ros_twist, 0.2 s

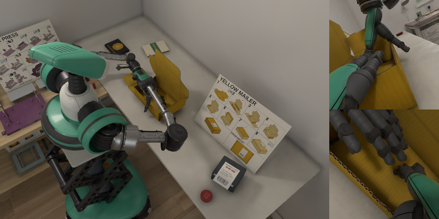R 379 -2 833, -43 -7 -90, 88 17 -44, 96, tips 13 22 127, 21 133 103, 5 134 100, -12 134 102, -33 125 83. L 429 129 808, -18 -49 -85, -12 87 -48, 28, tips 53 -105 74, 27 -143 97, 4 -153 102, -18 -145 98, -39 -122 86. Base. Camera -102 -839 2061, 35 50 -79, 81 -58 -1

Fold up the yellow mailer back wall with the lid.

right_twist: {linear: {x: 0.000, y: 0.000, z: 0.000}, angular: {x: 0.00, y: 0.00, z: 0.00}}
right_gripper: {position: 0.096}
right_thumb: {thumb_x: -0.017, thumb_y: -0.003, thumb_z: 0.000}
right_index: {index_x: 0.000, index_y: 0.000, index_z: 0.000}
right_middle: {middle_x: 0.000, middle_y: 0.000, middle_z: 0.000}
right_ring: {ring_x: 0.000, ring_y: 0.000, ring_z: 0.000}
right_little: {little_x: 0.000, little_y: 0.000, little_z: 0.000}
left_twist: {linear: {x: 0.000, y: 0.000, z: 0.000}, angular: {x: 0.00, y: 0.00, z: 0.00}}
left_gripper: {position: 0.030}
left_thumb: {thumb_x: -0.005, thumb_y: -0.002, thumb_z: 0.000}
left_index: {index_x: 0.000, index_y: 0.000, index_z: 0.000}
left_middle: {middle_x: 0.000, middle_y: 0.000, middle_z: 0.000}
left_ring: {ring_x: 0.000, ring_y: 0.000, ring_z: 0.000}
left_little: {little_x: 0.000, little_y: -0.006, little_z: -0.008}
cmd_vel: {linear: {x: 0.000, y: 0.000}, angular: {z: 0.00}}
